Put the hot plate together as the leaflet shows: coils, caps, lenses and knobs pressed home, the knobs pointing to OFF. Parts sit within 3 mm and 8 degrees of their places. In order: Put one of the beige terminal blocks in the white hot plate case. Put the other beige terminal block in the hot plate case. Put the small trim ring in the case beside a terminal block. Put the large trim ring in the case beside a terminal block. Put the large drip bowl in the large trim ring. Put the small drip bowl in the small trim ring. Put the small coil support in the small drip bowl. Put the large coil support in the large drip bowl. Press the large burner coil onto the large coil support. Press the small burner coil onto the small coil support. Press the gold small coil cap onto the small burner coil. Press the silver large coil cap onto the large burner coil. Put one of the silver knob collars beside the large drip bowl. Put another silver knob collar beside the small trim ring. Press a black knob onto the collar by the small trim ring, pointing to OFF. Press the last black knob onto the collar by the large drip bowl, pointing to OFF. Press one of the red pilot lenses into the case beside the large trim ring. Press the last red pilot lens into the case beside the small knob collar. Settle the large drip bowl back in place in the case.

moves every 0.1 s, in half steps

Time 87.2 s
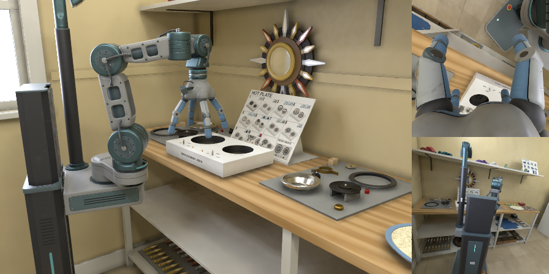C515 R496572544500600500467500594160t500407658i593500658m500593658r407500658e430516532

hold
R500494500e500494500
R500480500e500480500
R500464500e500464498
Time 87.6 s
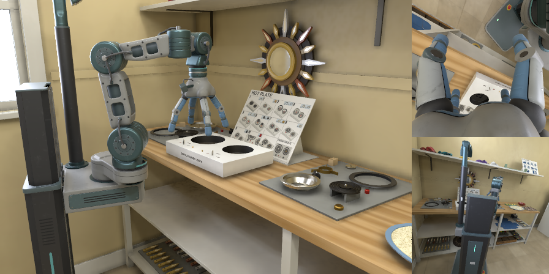C515 R496570544500600500467500594160t500407658i593500658m500593658r407500658e430515532

R500454500e500456496
R500456500e500456502
R500468500e500468504
Re500484502
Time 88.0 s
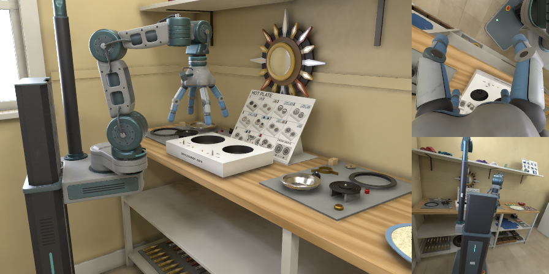C515 R496562544500600500467500594160t500407658i593500658m500593658r407500658e430506532

hold
hold
R500500500
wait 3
R506500496500504500500
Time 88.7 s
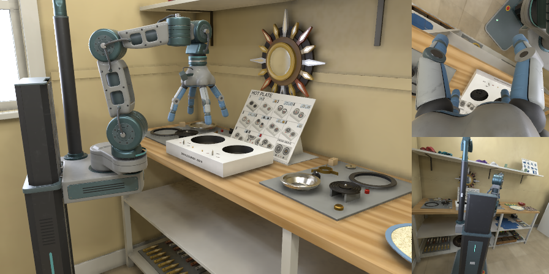C515 R496562544500600500467500594160t500407658i593500658m500593658r407500658e430506532

R514504488502510500500
R524506480502516502500
R532510470504520502500e524498508
R539512459504526500500e528498512
